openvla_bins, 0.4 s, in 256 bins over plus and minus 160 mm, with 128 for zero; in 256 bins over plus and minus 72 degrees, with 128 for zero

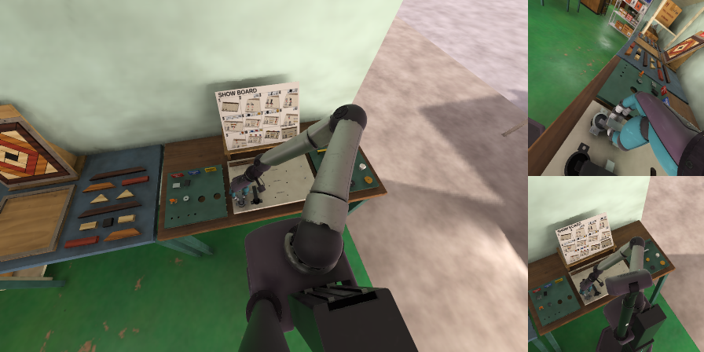R -115 101 893, -1 61 80, -97 17 -15, 14, tips 15 33 123, 23 62 125, 6 62 124, -10 43 56, -22 42 51. Base. Head -12 60. Camera 1752, 0 -50 -87

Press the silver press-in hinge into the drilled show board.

128 131 132 129 128 128 0 128 128 128 128 128 128 128 128 128 128 128 128 128 128 128 128 128 128 128 128
